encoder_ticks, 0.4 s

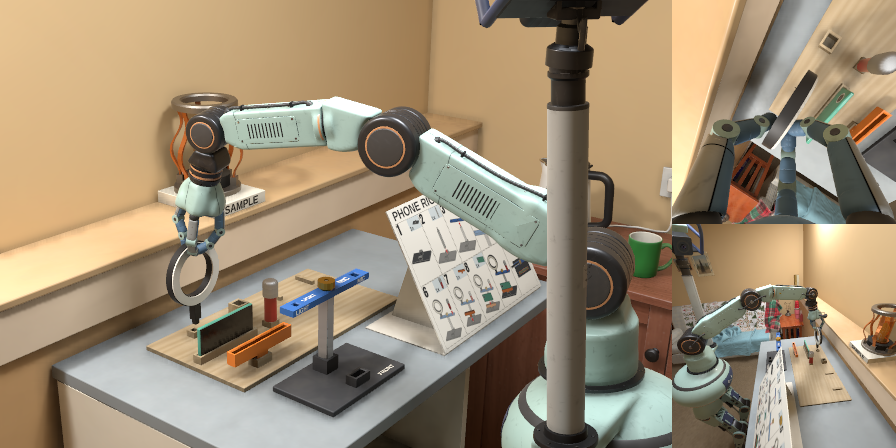R joints -13 52 42 -5 67 -165, 715 153 1062, 25 0 -97, -97 0 -25, 10, tips 0 -17 146, 6 9 142, -5 9 142. Torso joints 307. Base. Camera -494 1313 1719, 56 -75 -34, -80 -60 1
1895,2639,2528,1988,2805,166,10,0,-17,146,6,9,142,-5,9,142,307,0,0,2048

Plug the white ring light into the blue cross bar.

1867,2471,2736,1976,2768,201,20,0,13,127,-17,-10,120,19,-11,119,307,0,0,2048
